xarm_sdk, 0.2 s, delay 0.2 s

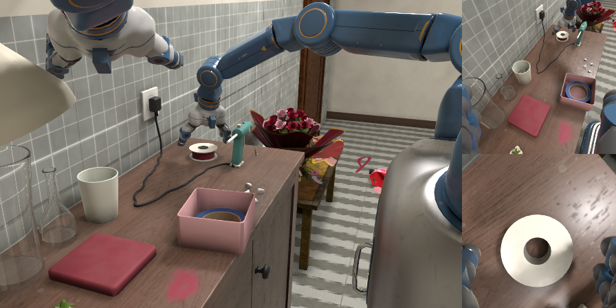R 682 -395 863, 26 -27 -93, -72 -69 0, 110, tips 0 -67 116, 15 66 117, -15 66 117. L 503 257 1187, 43 -76 -49, -88 -48 -2, 115, tips 0 72 116, 15 -71 117, -15 -71 117. Camera 174 712 1263, 34 -88 -35, -93 -36 0
right.set_servo_cartesian([682.2, -395.3, 862.8, 179.9, -21.9, -46.0])
right.set_gripper_position(814)
right.move_thumb(0.0, -66.7, 116.2)
right.move_index(15.2, 65.7, 117.4)
right.move_middle(-15.2, 65.5, 117.3)
left.set_servo_cartesian([503.0, 256.8, 1187.1, -177.3, -60.9, -63.6])
left.set_gripper_position(850)
left.move_thumb(0.0, 72.0, 115.6)
left.move_index(15.2, -70.7, 117.3)
left.move_middle(-15.2, -70.7, 117.3)

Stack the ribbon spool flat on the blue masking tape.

right.set_servo_cartesian([682.7, -394.9, 857.3, 180.0, -22.1, -46.0])
right.set_gripper_position(775)
right.move_thumb(0.0, -62.7, 116.2)
right.move_index(15.2, 60.7, 117.4)
right.move_middle(-15.2, 60.5, 117.3)
left.set_servo_cartesian([502.8, 256.7, 1187.1, -177.3, -60.9, -63.6])
